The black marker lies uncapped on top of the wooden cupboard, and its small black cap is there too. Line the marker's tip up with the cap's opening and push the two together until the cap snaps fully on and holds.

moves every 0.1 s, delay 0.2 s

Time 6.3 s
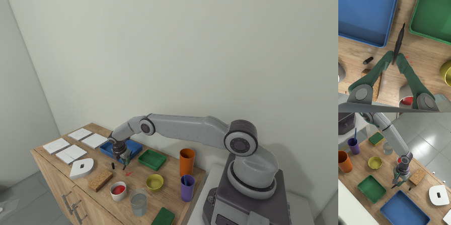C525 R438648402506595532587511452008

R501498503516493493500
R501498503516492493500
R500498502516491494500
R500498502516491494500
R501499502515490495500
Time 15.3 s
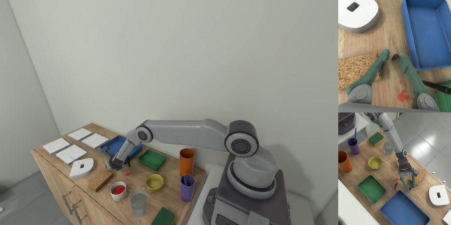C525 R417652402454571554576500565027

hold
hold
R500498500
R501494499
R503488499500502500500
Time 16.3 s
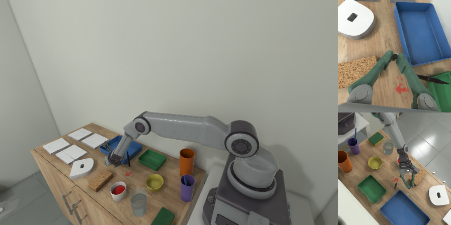C525 R420642402460570559583500556010

R526461509500516500500
R528465510500517500500
R527473510500515500500
R524482508500512499500
R517491505500507498500
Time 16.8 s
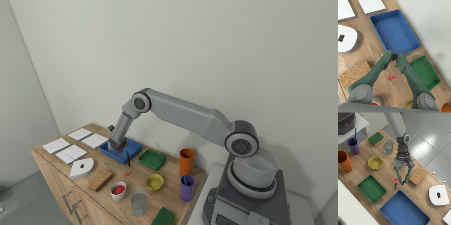C525 R433622406477570567595502530010

hold
R502500501500501500500
hold
hold
hold
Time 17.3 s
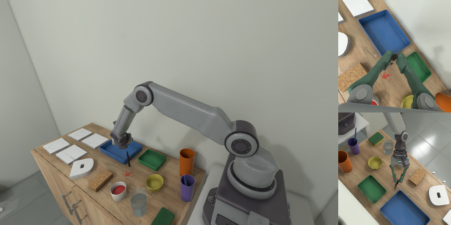C525 R439619408485571569598500521010

hold
R500500499
R502502496499502502500
R504504494499504504500
R503506495499503503500
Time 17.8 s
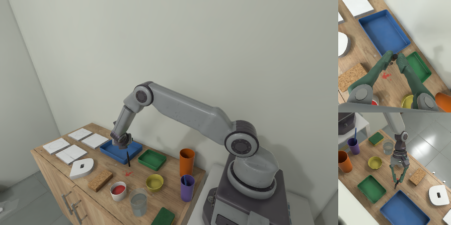C525 R439619408485571569598500521010

R502507498
R501509499500501500500
R500511500
R499513500
R500514500
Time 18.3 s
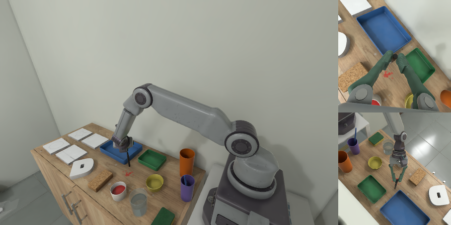C525 R440623406485571569598504517010

R500513500
R500511500
R501509499
R501508499
R500507498
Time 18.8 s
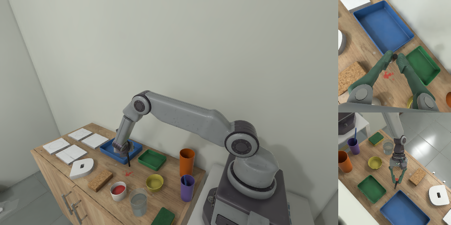C525 R440629406485571569598504517010

R501508497
hold
R502507499
R502505500
R501501501
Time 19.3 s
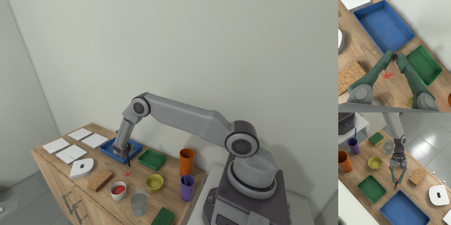C525 R440630406485570570598505517010

R501496502
R501490502
R500484501
R500484500
R500490500
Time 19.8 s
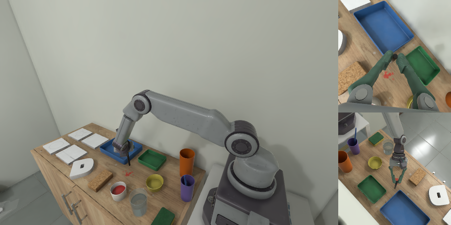C525 R440628406485571569598504517010

hold
R500499500
hold
R500500500
R501502498498504500500
R501504497497508501500
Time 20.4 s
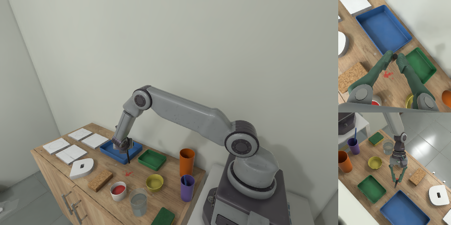C525 R440624406485571569598504517010

R501504496495512502500
R502504494494515502500
R502504492492517502500
R502504492490516503500
R501503491489515504500
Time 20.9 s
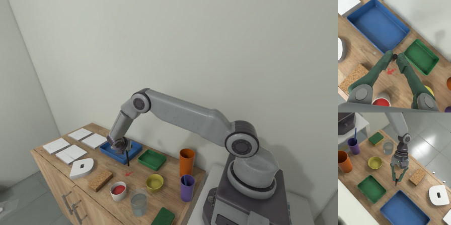C525 R441625405494575566600507500010

R501504491488514504500
R501505491487514503500
R501506491487513503500
R501507492487512504500
R502508493486512504500
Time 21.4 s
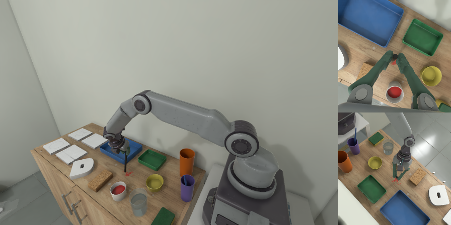C525 R441628399507588546594510468010

R503510494486512504500
R502511494487510504500
R501509495491506502500
R500507496496502501500
R502508501
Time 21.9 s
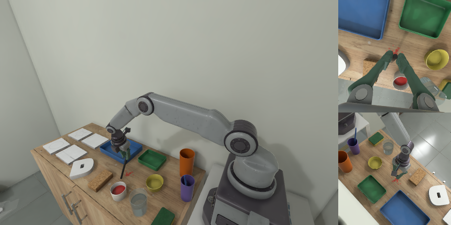C525 R442633396507597522585506448010

R504511508
R507516514
R510521517
R510523517
R508526516
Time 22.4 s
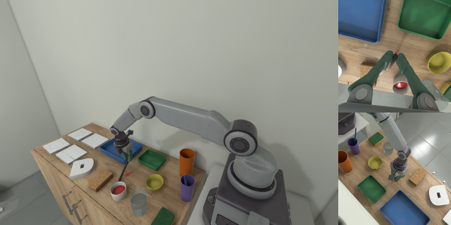C525 R444639399506598520585505448010

R506528513500500500500
R504528510
R502526507
R502523504
R501516502
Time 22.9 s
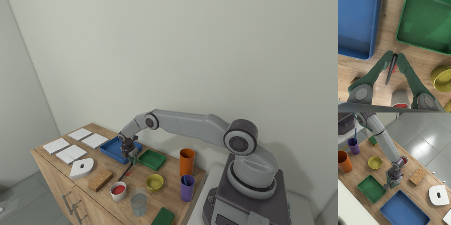C525 R448653406507598520585505447010

R500510501
hold
hold
hold
R500501500
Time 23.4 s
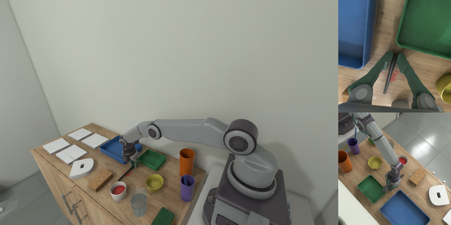C525 R448659407507598520585505447010

R500502500500500500516
hold
hold
hold
R502502499
R503496499
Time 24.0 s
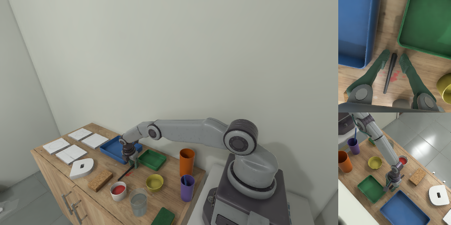C525 R448659407506598521585506448025

R503488498
R502477498
R502472496500500500534
R503470495
R505471494
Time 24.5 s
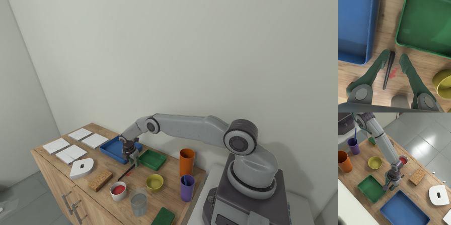C525 R449654407506598520585505448026

R505476494
R503482495
R502491497
R501497499
hold
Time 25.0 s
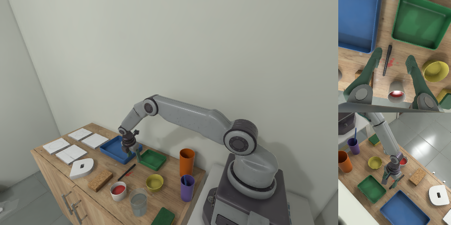C525 R450641404506598520585506448060

hold
hold
hold
hold
hold
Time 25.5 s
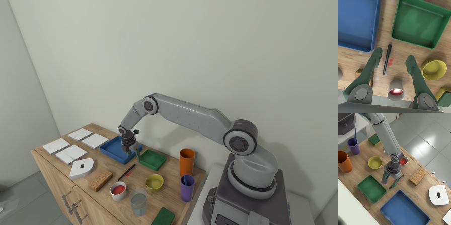C525 R451640404506598520585505447060

hold
hold
hold
hold
hold
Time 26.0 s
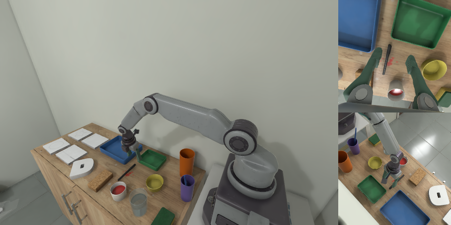C525 R451640404506598520585505447060

done
